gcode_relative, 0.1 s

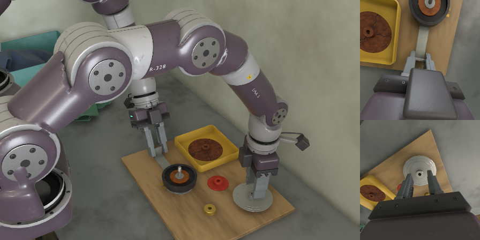R 548 -184 64, 0 1 -100, -33 -94 -1, 38. L 426 76 35, -2 -47 -88, -100 2 1, 26. Base. Camera 17 -720 786, 42 69 -59, 86 -51 1

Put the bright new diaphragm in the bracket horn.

T1 G91 G1 X-0.3 Y0.8 Z-0.6
T2 G91 G1 X0.0 Y0.0 Z0.0 A0.0 B0.0 C0.0 S0.3
